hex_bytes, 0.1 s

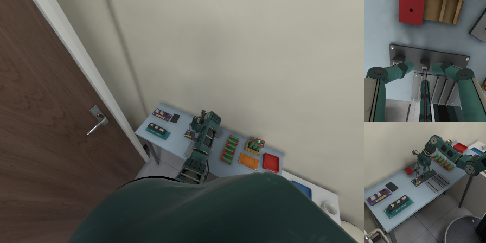R 101 757 432, 0 100 0, 65 0 -76, 37, tips 0 -33 153, 20 12 152, -21 12 153. Base. Head -35 55. Camera 824, 0 82 57, 100 0 0

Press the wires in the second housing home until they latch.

80180080B800800800BFA800800800800800800800800800800800800800800
